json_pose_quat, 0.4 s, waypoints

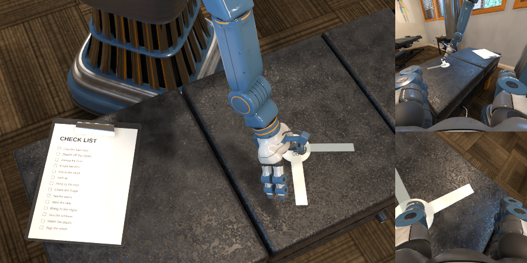R 568 -481 62, 59 -25 -77, -20 -97 16, 115, tips 0 -72 116, 15 70 117, -15 70 117. L 446 55 222, -5 -100 -7, -100 4 3, 115, tips 0 72 116, 15 -71 117, -15 -71 117. Camera 511 -1006 1108, -14 46 -88, 94 33 2
{"right": {"position": [0.568, -0.481, 0.062], "rotation": [0.110, 0.938, -0.067, 0.323], "gripper": 0.115, "thumb": [0.000, -0.072, 0.116], "index": [0.015, 0.070, 0.117], "middle": [-0.015, 0.070, 0.117]}, "left": {"position": [0.446, 0.055, 0.222], "rotation": [0.500, 0.512, -0.522, 0.464], "gripper": 0.115, "thumb": [0.000, 0.072, 0.116], "index": [0.015, -0.071, 0.117], "middle": [-0.015, -0.071, 0.117]}}

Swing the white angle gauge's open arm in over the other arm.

{"right": {"position": [0.566, -0.482, 0.034], "rotation": [0.111, 0.938, -0.066, 0.323]}}
